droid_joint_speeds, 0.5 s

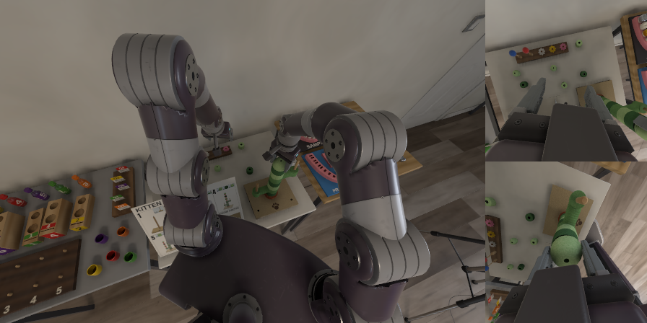R joints -34 33 12 90 0 43 52, 426 58 329, 1 0 -100, -30 -95 0, 57. L joints 20 20 -10 141 -8 3 9, 413 318 382, 40 15 -90, 35 -94 0, 78. Torso joints 804. Base. Head 25 57. Camera 6 32 947, 50 23 -84, 42 -91 0

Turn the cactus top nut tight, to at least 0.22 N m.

[0.00, 0.00, 0.01, -0.02, -0.01, 0.03, 1.97, 0.44, 0.00, -0.01, 0.00, 0.00, 0.03, 0.01, -0.03, 0.17, -0.002, 0.000, 0.000, 0.000, 0.00, 0.00]
